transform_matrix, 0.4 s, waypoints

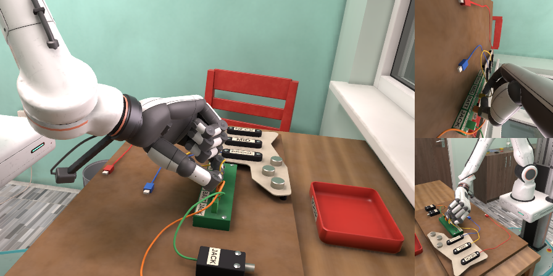R 613 -9 815, 82 0 -57, 1 100 2, 0, tips 21 53 153, 26 81 157, 9 64 89, -14 61 80, -31 59 72. Base. Camera 645 -515 1106, -12 91 -40, 99 15 6
matrix: -0.570 0.010 0.821 0.613 0.023 1.000 0.004 -0.009 -0.821 0.021 -0.570 0.815; gripper: 0.000; thumb: 0.021 0.053 0.153; index: 0.026 0.081 0.157; middle: 0.009 0.064 0.089; ring: -0.014 0.061 0.080; little: -0.031 0.059 0.072
base: 0.000 0.000 0.000

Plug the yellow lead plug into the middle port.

matrix: -0.573 0.008 0.820 0.612 0.027 1.000 0.009 -0.008 -0.819 0.028 -0.573 0.807; thumb: 0.028 0.077 0.140; index: 0.031 0.055 0.140; ring: -0.014 0.061 0.079; little: -0.030 0.059 0.073
